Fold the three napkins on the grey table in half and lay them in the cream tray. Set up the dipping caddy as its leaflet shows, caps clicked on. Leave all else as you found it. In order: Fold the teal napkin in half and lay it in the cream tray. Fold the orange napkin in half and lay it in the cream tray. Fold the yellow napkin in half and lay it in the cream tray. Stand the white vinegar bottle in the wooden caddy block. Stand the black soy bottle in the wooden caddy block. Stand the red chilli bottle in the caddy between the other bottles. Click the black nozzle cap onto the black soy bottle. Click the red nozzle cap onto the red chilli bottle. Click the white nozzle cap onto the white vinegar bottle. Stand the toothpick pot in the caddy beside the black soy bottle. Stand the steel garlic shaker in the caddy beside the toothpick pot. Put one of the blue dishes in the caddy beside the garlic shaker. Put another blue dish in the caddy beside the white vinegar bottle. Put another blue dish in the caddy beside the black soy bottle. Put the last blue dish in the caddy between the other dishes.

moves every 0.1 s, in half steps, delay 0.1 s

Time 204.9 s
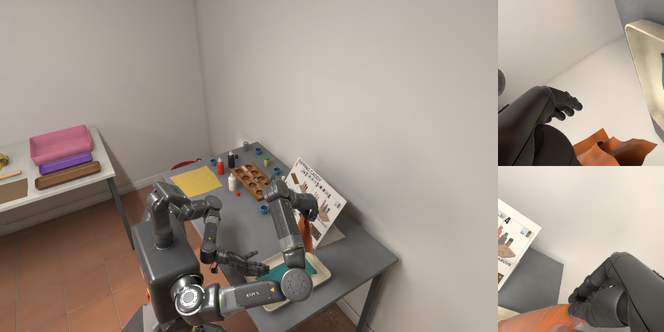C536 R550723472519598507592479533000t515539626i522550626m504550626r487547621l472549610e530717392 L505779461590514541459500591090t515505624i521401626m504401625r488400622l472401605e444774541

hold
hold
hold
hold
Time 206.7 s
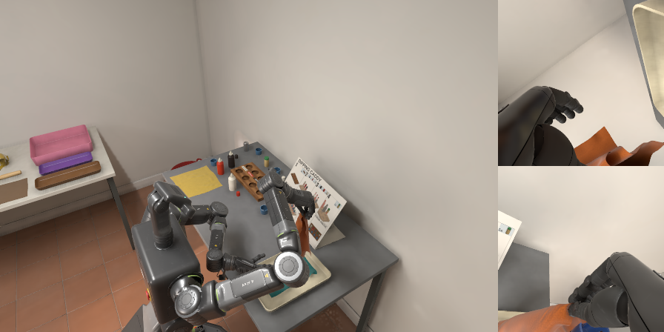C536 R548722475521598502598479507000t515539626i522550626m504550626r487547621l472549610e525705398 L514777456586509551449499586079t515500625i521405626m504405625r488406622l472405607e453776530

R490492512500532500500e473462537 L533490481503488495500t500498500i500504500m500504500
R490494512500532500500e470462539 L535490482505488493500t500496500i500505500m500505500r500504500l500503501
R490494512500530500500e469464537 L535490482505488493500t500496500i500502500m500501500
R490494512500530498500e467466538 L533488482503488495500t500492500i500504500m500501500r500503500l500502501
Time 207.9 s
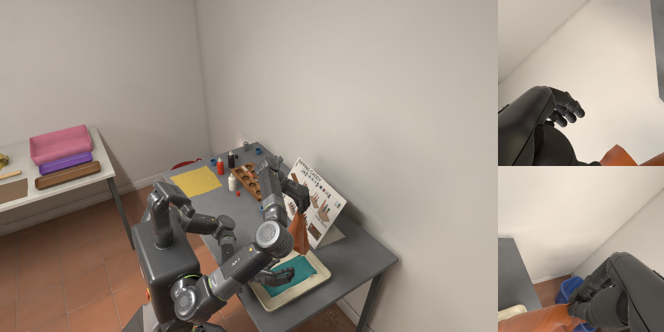C536 R546720480519598493591479465000t515539626i522550626m504550626r487547621l472549610e514691414 L528773449575500566434500575063t515492624i521414625m504414625r488413622l472411609e461780511

R496498501
hold
hold
R496496501
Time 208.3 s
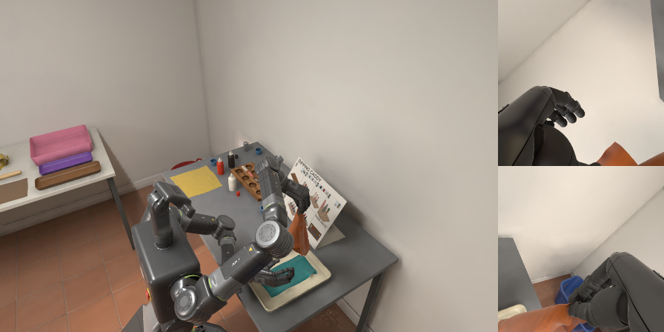C536 R546720480519598493591479465000t515539626i522550626m504550626r487547621l472549610e513691414 L528773449575500566434500575063t515492624i521414625m504414625r488413622l472411609e461780511

hold
hold
R496498501
hold
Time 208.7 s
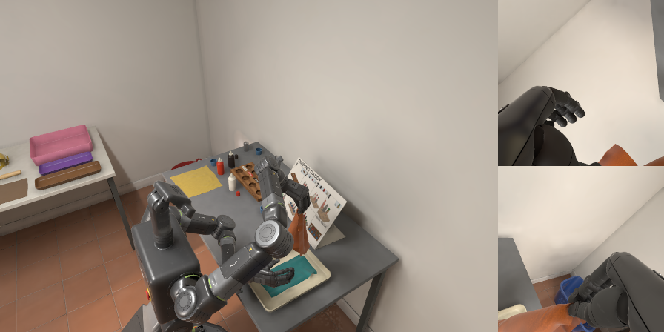C536 R546720480519598493591479465000t515539626i522550626m504550626r487547621l472549610e513691414 L528773449575500566434500575063t515492624i521414625m504414625r488413622l472411609e461780511

hold
hold
L498498500
hold
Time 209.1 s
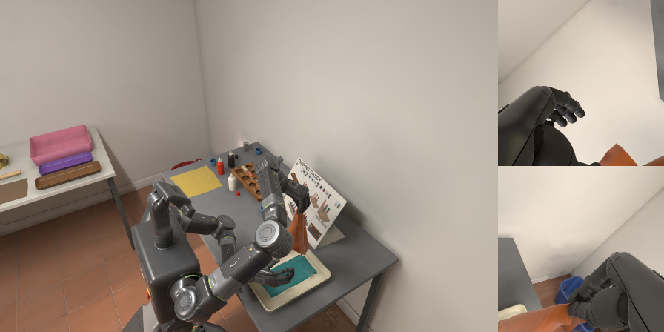C536 R546720480519598493591479465000t515539626i522550626m504550626r487547621l472549610e513691415 L528773449575500566434500575063t515492624i521414625m504414625r488413622l472411609e461780511

hold
hold
L503498503r500501500l500501500
L508498507500498500500t500497500i500503500m500503500r500502500l500503500
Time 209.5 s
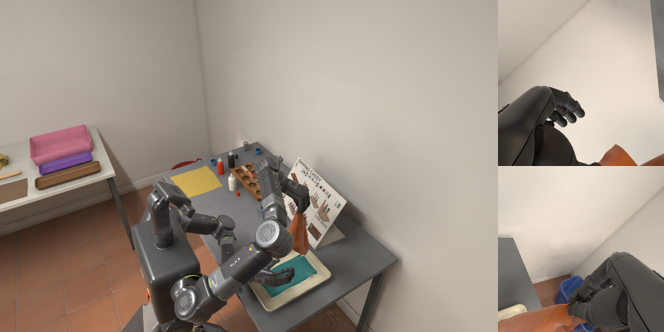C536 R546720480519598493591479465000t515539626i522550626m504550626r487547621l472549610e513691415 L528773449575500566434500575063t515492624i521414625m504414625r488413622l472411609e461780511

L518496515500496500500i500502500m500501500r500504500
L525496521500494500500t500492500i500504500m500502500r499506500l500504500
L533494528500492500500t500496500i500504500m500504500r499504500l500503500
L536496531500492500500i500502500m500502500r500505500l500505500
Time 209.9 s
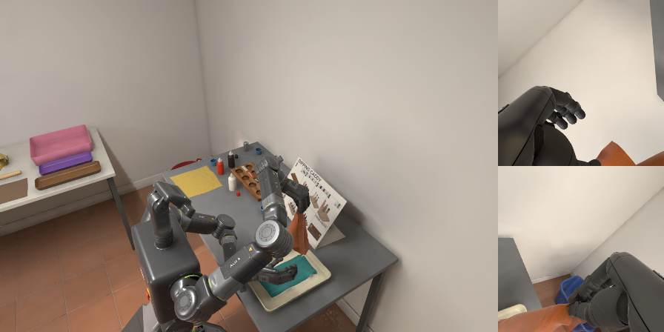C536 R546720480519598493591479465000t515539626i522550626m504550626r487547621l472549610e513691415 L533773453573500569431500573054t515486624i521418625m504417625r487418622l473416609e462779512

L536494533500492500500t500493500i500505500m500504500r500504500
L536496533500494500500t500496500m500504500r500504500l500504500
L536496533500494500500t500496500i500505500m500505500r500504500l500504500
L534496535500492500500t500497500i500505500m500505500r500505500l500505500e504486509
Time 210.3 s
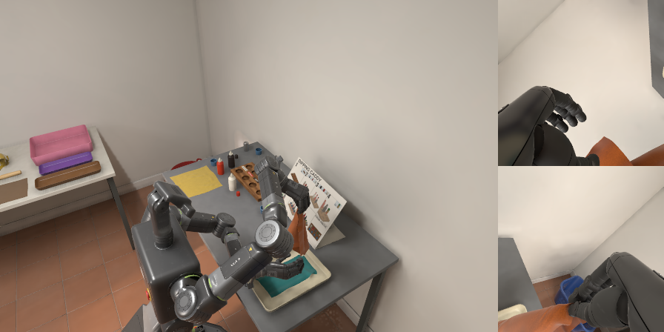C536 R546720480519598493591479465000t515539626i522550626m504550626r487547621l472549610e513691415 L539772458570500572428500570045t515482624i521423625m504421625r487422622l472421609e462778513

L532496534500492500500t500497500i500505500m500505500e506486509
L529496530500494500500t500496500i500504500m500505500r500504500l500503500e504488507
L521498522500496500500m500501500r500502500e501494506
L514496515t500492498i500504499m500502499
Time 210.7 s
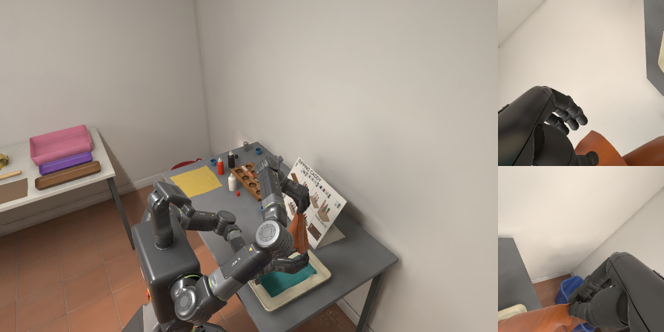C536 R546720480519598493591479465000t515539626i522550626m504550626r487547621l472549610e513691414 L546772465566500575425500566035t515478625i521428625m504427625r487428622l472426609e463775515

Lt500499500i500501500m500501500
Lt500501500m500502500
hold
Li500499500
hold
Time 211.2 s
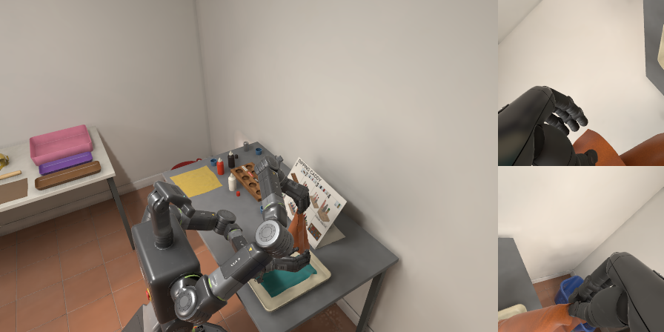C536 R546720480519598493591479465000t515539626i522550626m504550626r487547621l472549610e513691414 L547772466566500576424500566033t515477624i521429625m504429625r487428622l472426609e463775515

L498498500t500499500i500501500m500501500r500504500l500504500
Lt500496500i500503500
Lt500499500i500502500m500502500r500502500l500502500
Lt500498500m500501500r500501500l500501500
Lt500492498i500504499m500503499
Lt500499500i500501500m499500500
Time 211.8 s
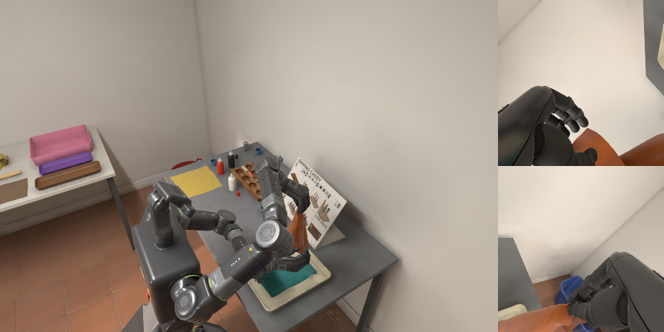C536 R546720480519598493591479465000t515539626i522550626m504550626r487547621l472549610e513691414 L547772466566500576424500566029t515475624i521431625m504430625r487431622l472429609e463775515

Lt500494499i500504500m500502500
Lt500503501i500499501
Lt500498501i500504500m500504500r500504500l500504500
Lt500502501i500501500m500499500
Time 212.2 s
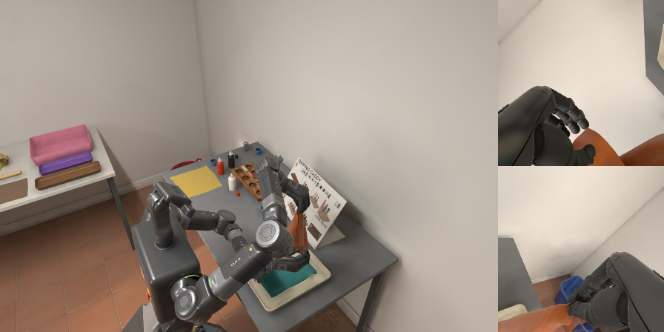C536 R546720480519598493591479465000t515539626i522550626m504550626r487547621l472549610e513691414 L547772466566500576424500566023t515471624i521434625m504433625r487432622l472430609e463775515

Lt500495499i500504499m500501500
Lt500499500i500501500m500502500
Lt500497499i500501500m500501500
Lt500492498i500504499m500502499
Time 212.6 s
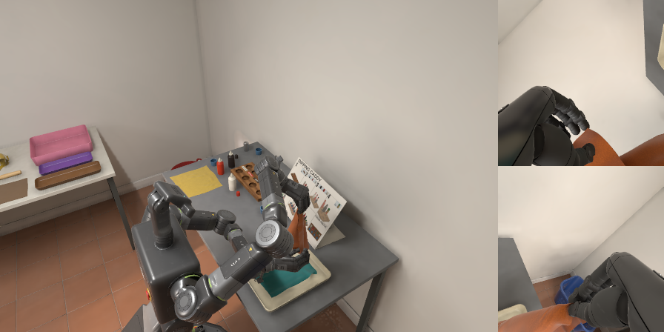C536 R546720480519598493591479465000t515539626i522550626m504550626r487547621l472549610e513691414 L547772466566500576424500566018t515469624i521437625m504435625r487436622l472434609e463775515

Lt500501500i500500501m500502500
Lt500499500i500501500m500501500
Lt500496499i500503499m500502500r500504500l500505500
Lt500499501i500503500m500503500
Lm500504500
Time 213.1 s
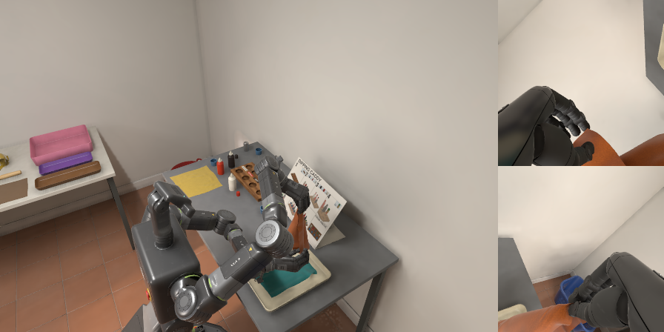C536 R546720480519598493591479465000t515539626i522550626m504550626r487547621l472549610e513691414 L547772466566500576424500566013t515466623i521439625m504436625r487437622l472435609e463775515

Lt500503501i500498500m500499500
Lt501493498i500504499m500502500
Lt500499500i500501500m500500501
Lt500496499i500503500m500502500r500503500l500503500
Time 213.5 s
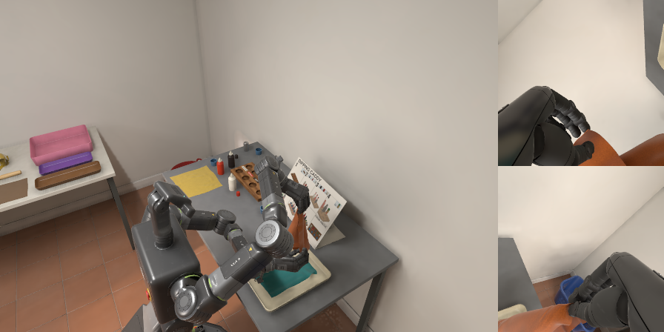C536 R546720480519598493591479465000t515539626i522550626m504550626r487547621l472549610e513691414 L547772466566500576424500566010t515465624i521440625m504438625r487440622l472438609e463775515

Lt499503501i500500501m500501500l500502500
Lt500501500r500505500l500504500
Lt500495499i500503499m500502500
Lt500499501i500502500m500504500r500500499l501500500
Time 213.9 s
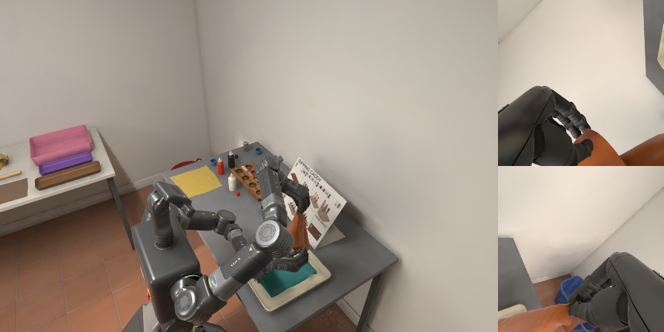C536 R546720480519598493591479465000t515539626i522550626m504550626r487547621l472549610e513691414 L547772466566500576424500566007t515463624i521442626m504440625r487443622l472441609e463775515

Lt500497499i500503499m500501499r500499500
Lt500502501i500499500m500501500
Lt500498499i500502499m500501500r500504500l500504500
Lt501492498i500504499m500503500r500505500l500505500
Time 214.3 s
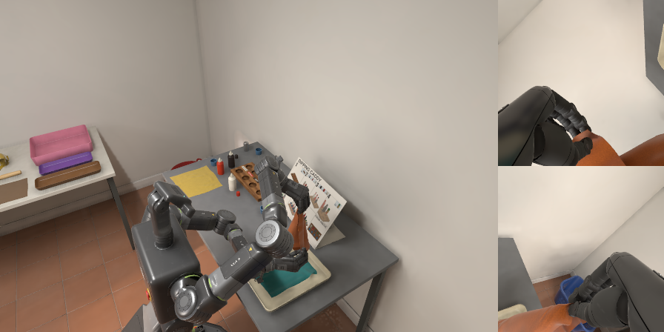C536 R546720480519598493591479465000t515539626i522550626m504550626r487547621l472549610e513691414 L547772466566500576424500566003t515461624i521445625m504442625r487444622l473441609e463775515

Lt501486495i500508498m500504499
Lt501486495
Li499508497m500503499r500501500l500501500
Li499509497r500501500l500501500
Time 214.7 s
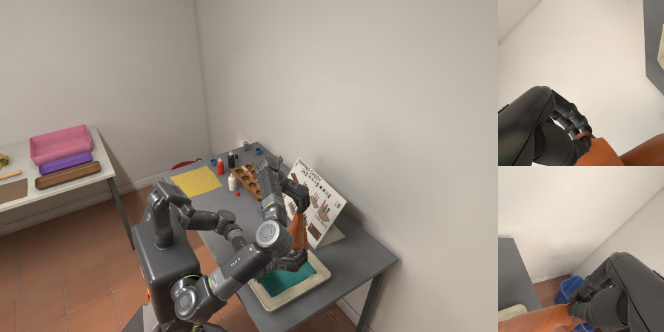C536 R546720480519598493591479465000t515539626i522550626m504550626r487547621l472549610e513691414 L547772466566500576424500566000t514457623i522445625m504445625r487448622l473446609e463775515

Lm500503499
Lt502488496r500501500l500501500
Lt502487495l500501500
Lr500501500
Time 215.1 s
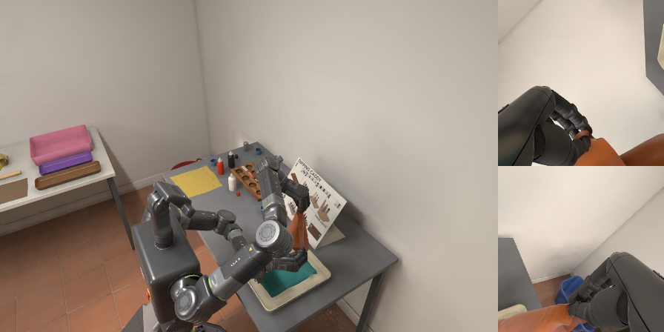C536 R546720480519598493591479465000t515539626i522550626m504550626r487547621l472549610e513691414 L547772466566500576424500566000t514457623i522445626m504446625r487449622l473447609e463775515

Li498510496m500503499l500501500
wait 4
R498498498500498500500 L496496501
R500498498e496490493 L494494501498500502500
R503500495500496500500e495486489 L490492502495502505500
R505500495500494500500e495486485 L486488503493502508500
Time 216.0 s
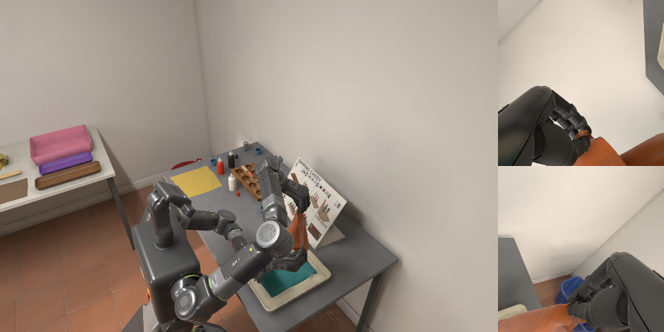C536 R546720480519598493592479466000t515539626i522550626m504550626r487547621l472549610e513691414 L547772466566501575425500566000t513457623i521445626m503446625r487450622l472448609e463775515

R509502494500490500500e500490480 L481486506490504510500
R512500491500488500500e503492477 L479480509487506515500
R516502488500486500500e506492470 L475476509483508518500
R516504488500486500500e505494468 L474474510482508520500
